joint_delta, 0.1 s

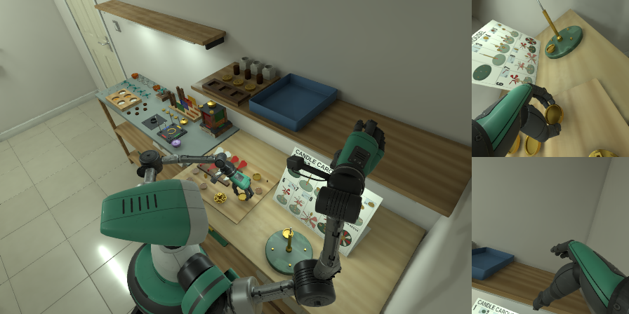R joints 127 39 -19 74 63 -96 25, 465 -302 676, 63 44 -64, 73 -4 68, 96, tips 15 -12 123, 21 106 124, 4 106 125, -13 107 122, -28 104 102. L joints 95 65 -87 113 103 -55 -28, 478 150 50, 0 0 -100, -34 94 0, 39, tips 15 -19 124, 24 -73 125, 6 -73 125, -10 -41 58, -21 -41 53. Torso joints 194. Base. Camera -23 -514 1133, 43 58 -70, 75 -66 -9

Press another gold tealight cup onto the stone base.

R508498498493499499498500i500500500m500500500r500500500 L535461473526480513558486t501483497i499509498m500508498r499499499l500499498 T498 B500500500
